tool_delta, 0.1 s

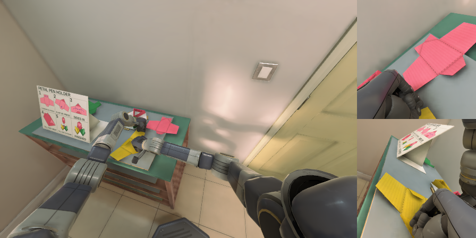R -249 649 398, -27 96 12, -75 -28 60, 0, tips 21 44 81, 18 46 124, 6 43 74, -10 40 66, -22 39 59. L -237 647 550, 4 100 -3, -36 -1 -93, 0, tips 21 -44 80, 18 -47 124, 6 -43 75, -10 -40 66, -22 -39 59. Base. Camera 676, 0 70 72, 100 0 0

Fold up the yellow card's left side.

R500497506505499500500t501500500i499500500m500501501r500500500l500500500 L498505505500500500500t500500500i499500500m500500500r500500500l500500500 B500500500
